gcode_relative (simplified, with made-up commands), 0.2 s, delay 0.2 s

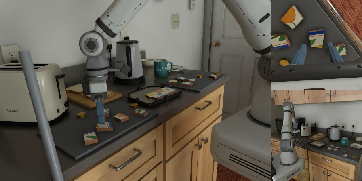R 416 407 56, 1 0 -100, -88 48 0, 50. Base. Camera -167 722 351, 75 -59 -32, -63 -78 -4

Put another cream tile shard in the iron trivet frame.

G91 G1 X-0.4 Y0.1 Z-12.1
